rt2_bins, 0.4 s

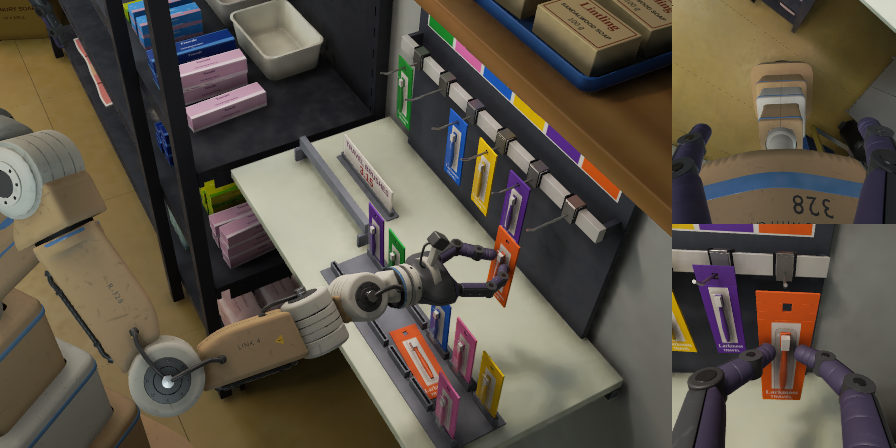R 351 -790 221, 79 -58 -20, -60 -80 0, 15, tips 0 -15 146, 0 16 147. L 283 -26 437, 0 0 -100, 0 -100 0, 126, tips 0 75 146, 0 -74 147. Base. Camera -442 -917 1124, 61 30 -73, 45 -89 1

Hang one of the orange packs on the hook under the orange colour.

0 139 122 133 128 126 124 255 128 128 128 128 128 128 128 128 128 128 128 128 0 128 128 128 128 128 128 128 128 128
